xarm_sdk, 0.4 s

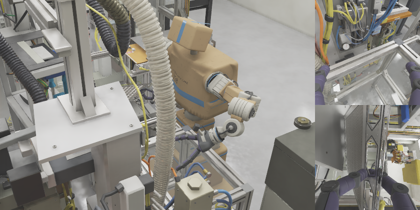R 102 -508 111, 56 -83 4, -2 3 100, 0, tips 0 -7 144, 0 5 146. L 479 555 524, 68 -46 -57, -49 -86 12, 126, tips 0 75 146, 0 -74 147. Camera 1062 1417 1434, -41 -72 -56, -87 49 1
right.set_servo_cartesian([101.8, -507.6, 110.9, 87.9, 0.3, 33.8])
right.set_gripper_position(0)
right.move_thumb(0.0, -7.3, 144.1)
right.move_index(0.0, 5.4, 146.1)
left.set_servo_cartesian([478.9, 555.3, 523.6, 167.8, -54.2, -19.4])
left.set_gripper_position(850)
left.move_thumb(0.0, 74.5, 146.0)
left.move_index(0.0, -74.1, 146.5)

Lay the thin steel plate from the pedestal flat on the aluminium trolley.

right.set_servo_cartesian([109.4, -496.7, 187.8, 71.5, 0.1, 37.3])
right.move_thumb(0.0, 10.3, 134.7)
right.move_index(0.0, -24.3, 125.5)
left.set_servo_cartesian([478.9, 555.0, 523.9, 167.8, -54.2, -19.5])
